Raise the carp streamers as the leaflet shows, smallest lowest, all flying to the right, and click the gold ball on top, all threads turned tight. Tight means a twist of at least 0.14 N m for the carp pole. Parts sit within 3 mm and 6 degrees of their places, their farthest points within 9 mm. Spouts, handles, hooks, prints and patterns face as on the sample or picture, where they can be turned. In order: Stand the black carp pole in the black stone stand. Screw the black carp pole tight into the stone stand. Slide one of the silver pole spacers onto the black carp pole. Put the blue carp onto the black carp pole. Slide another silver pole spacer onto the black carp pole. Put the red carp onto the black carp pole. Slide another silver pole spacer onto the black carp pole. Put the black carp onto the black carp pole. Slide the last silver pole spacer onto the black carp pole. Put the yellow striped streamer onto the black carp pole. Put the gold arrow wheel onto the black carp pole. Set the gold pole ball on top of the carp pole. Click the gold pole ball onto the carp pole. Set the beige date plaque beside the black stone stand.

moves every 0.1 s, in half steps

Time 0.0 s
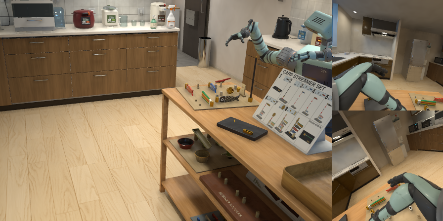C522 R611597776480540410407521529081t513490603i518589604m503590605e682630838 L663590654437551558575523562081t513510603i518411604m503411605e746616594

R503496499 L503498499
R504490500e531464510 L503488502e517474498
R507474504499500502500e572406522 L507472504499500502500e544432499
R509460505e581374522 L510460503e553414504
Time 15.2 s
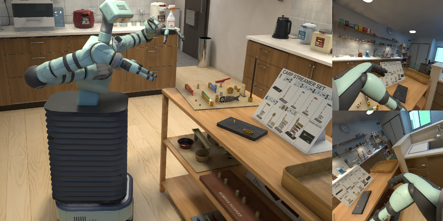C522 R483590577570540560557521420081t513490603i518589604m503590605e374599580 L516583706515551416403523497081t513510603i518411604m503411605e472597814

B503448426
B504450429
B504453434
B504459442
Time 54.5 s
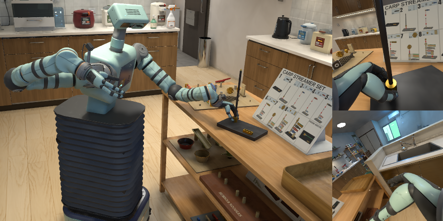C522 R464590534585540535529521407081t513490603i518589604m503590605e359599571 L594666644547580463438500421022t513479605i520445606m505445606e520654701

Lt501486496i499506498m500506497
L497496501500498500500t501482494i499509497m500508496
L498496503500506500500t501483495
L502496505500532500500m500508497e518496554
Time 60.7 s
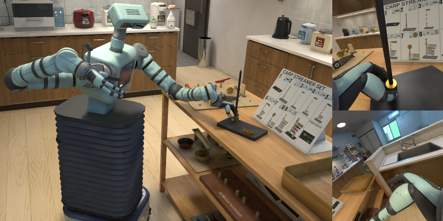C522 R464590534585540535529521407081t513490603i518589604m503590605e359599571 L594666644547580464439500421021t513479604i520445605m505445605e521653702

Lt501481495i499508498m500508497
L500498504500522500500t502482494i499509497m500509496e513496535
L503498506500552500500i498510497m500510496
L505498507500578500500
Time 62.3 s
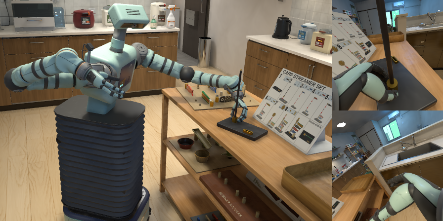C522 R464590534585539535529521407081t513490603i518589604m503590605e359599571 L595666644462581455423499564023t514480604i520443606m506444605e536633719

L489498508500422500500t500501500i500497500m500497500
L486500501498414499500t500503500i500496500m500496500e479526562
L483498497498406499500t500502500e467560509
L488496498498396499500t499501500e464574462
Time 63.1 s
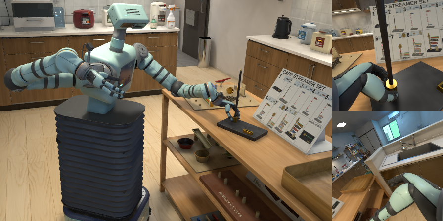C522 R464590534585540535529521407081t513490603i518589604m503590605e359599571 L594666644540580456427499432024t512480604i520443606m505443605e524652712

L494498499503450499500t500495500i500505500m500505500
Lt501501500i500506500m500505500
L500498504502520501500t500497499i500502499m500501499e514494528
L503498506502552501500t501490497i499505498m500504498
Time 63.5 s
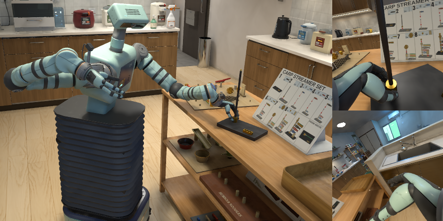C522 R464590534585540535529521407081t513490603i518589604m503590605e359599571 L594666644542580457428500430022t513480605i520445606m505445605e522653706

L505500507502580501500t501482495i499507497m500506497
L506500506501600503500t501481495i499508498m500506498
L506500506499608502500i499508498e531444604
L507500504499608502500t500484495m500507498
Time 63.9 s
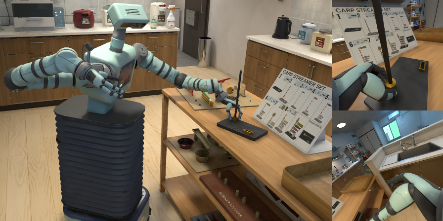C522 R464590535585539535529521407081t513490603i518589604m503590605e359599571 L594666644501581442400499497019t514476604i521445606m505444605e528645729

L508498502499604502500i498510497
L511496501499598502500
L511496501497590501500
L507494499496580500500
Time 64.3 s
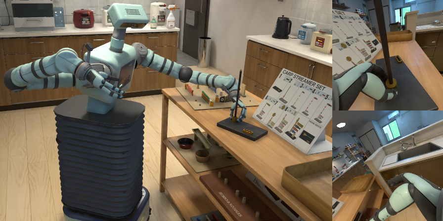C522 R464590534585539535529521406081t513490603i518589604m503590605e359599571 L595666644462581455422499563019t514477604i520445605m506446605e534635725

L503494499496560500500t499490498i499506499m499504499
L500494500497530501500t500498500i500501500m500501500
L498494503500498500500t500500499i500499500m500499500
L496496507501464498500t500500499i500498500m501498500
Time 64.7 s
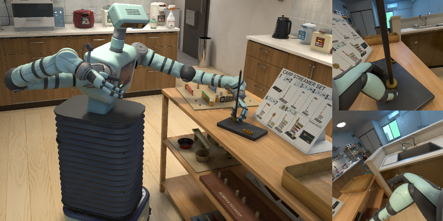C522 R464590534585540535529521407081t513490603i518589604m503590605e359599571 L595666644457581459430499572022t514479604i520444606m506445605e536630715

L493498508501436498500t500501500i500498500m500497500
L489498508500420500500t500502500i500497500m500496500
L483498502499414502500t500503500i500497500e481526558
L484498496497404501500t500501500e469562506
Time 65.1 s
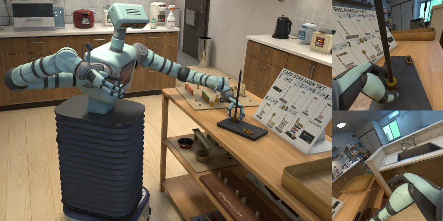C522 R464590535585540535529521406081t513490603i518589604m503590605e359599571 L594667645483581444404499528027t514481604i521441606m506441605e533637733

L490496497498394499500m500499500e466574458
L494494499499388497500
L492494498499390497500t500501500i500498500m500499500
L492494498499402497500t499501500
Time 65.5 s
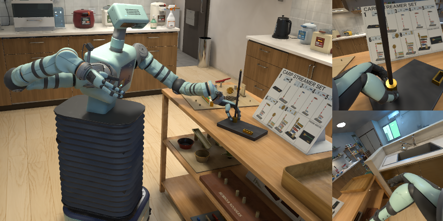C522 R464590534585540535529521407081t513490603i518589604m503590605e359599571 L594666644534580451418499442029t514482604i520439606m506440605e526651718

L493496496503420499500i500499499
L494498499503452499500
L496500500
L496500503502496501500
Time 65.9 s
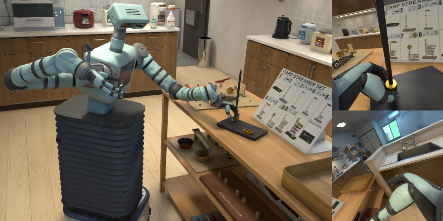C522 R464590534585540535529521407081t513490603i518589604m503590605e359599571 L594666644547580463439500421030t513482604i520439605m506440605e521653703

L498498503m500499500
hold
Lt499498500i500501500m500501500
Lt499496500i500504500m500504500
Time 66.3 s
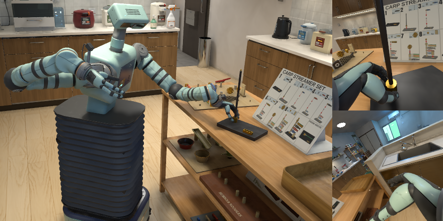C522 R464590534585540535529521407081t513490603i518589604m503590605e359599571 L594666644547580464439500421029t513481604i520439605m506440605e521653702

Lt499496500
Lt500496500i500504500m500504500
Lt500501500i500504500m500504500
Li500504500m500504500
Li499504500m500502500
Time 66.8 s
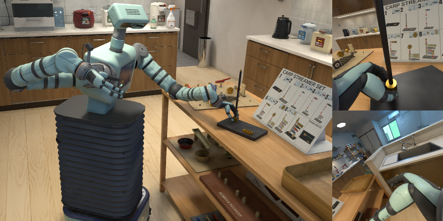C522 R464590534585540535529521407081t513490603i518589604m503590605e359599571 L594666644547580464439500421023t513481604i521445605m506445605e521653702

Lt500496499i499500500m499500500
Lt501489498i499503499m499503499
Lt501483496i499506498m499506497
L499496502500504500500t501483496i499508498m500508497
L502496505500528500500t502483495i499508498m500508497e517494544
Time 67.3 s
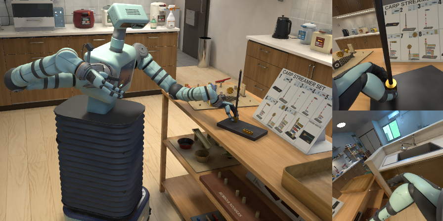C522 R464590534585539535529521407081t513490603i518589604m503590605e359599571 L594666644547581463438500422020t512478604i520445605m505445605e521653703

L503498506500556500500i499509497
L505498507499582502500m500508497
L508500507499602502500t501483495e533456621
L507500504499608502500
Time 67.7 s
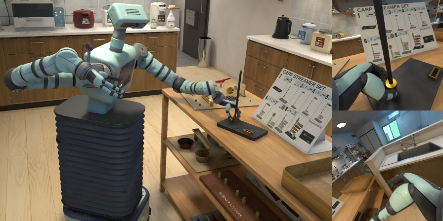C522 R464590535585539535529521407081t513490603i518589604m503590605e359599571 L594666644518581444405500468019t513477604i520446605m505446605e527648725

L506500501499608502500
L506498501499604502500
L509496500497596501500
L510496499498588499500t500486496m499510497
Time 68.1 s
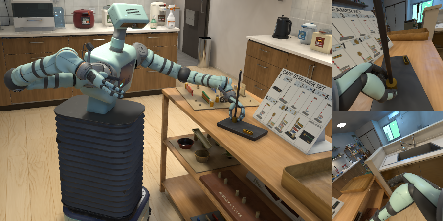C522 R464590534585540535529521406081t513490603i518589604m503590605e359599571 L595666644473581448410498544019t513477604i520445605m506445605e533636730

L508494498497578498500
L501494498496558500500t500491498i499505499m500505499
L497496501497528501500t500498500i500499500m500499500
L498496503500494500500t500500499i500499500m501498500
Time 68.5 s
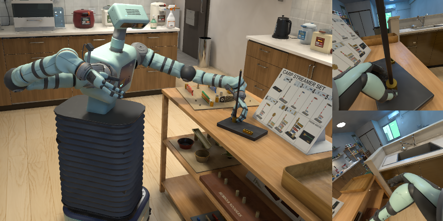C522 R464590534585540535529521407081t513490603i518589604m503590605e359599571 L595666644454580462436500577021t514478605i520445605m505446605e537629713

L496496507501458498500t500501500i500498500m500497500
L492496510501434498500i500498500m500497500
L489498508500420500500t500501500i500497500m500497500
L484500500499412502500t500502500i500497500e480526553
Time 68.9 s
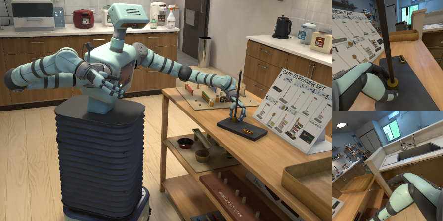C522 R464590535585540535529521406081t513490603i518589604m503590605e359599571 L595666645475581447409499541025t513480605i520442605m506442605e534634731

L484498496498404499500i500498500m500498500e470562501
L489496499498394499500e468574455
L494494499498388499500i500501500
L494494499499390497500t499496500i500502500m500502500
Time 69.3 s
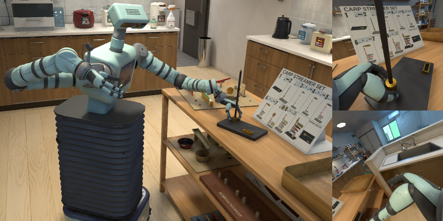C522 R464590534585540535529521406081t513490603i518589604m503590605e359599571 L594666644519581444406499466029t513481605i520440605m506440605e527648725

L492496498501404498500t499494500i500504500m500505500
L493498496503424499500i500504500
L496498500503456499500t501500500i500504500m500505500
L498498503502490501500i500504500m499500500
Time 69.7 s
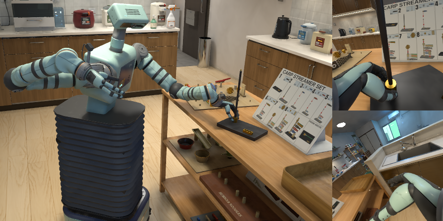C522 R464590534585539535529521407081t513490603i518589604m503590605e359599571 L594666644547580462437500422022t512479605i521444605m506444606e522653704

L502500505502526501500t501494499i499501500m499502499e516492541
L502500505502558501500t501486497i499503499m500504498
L503500506502584501500t501481495i499506498m500508497
L505500507501602503500t501481494i499508497
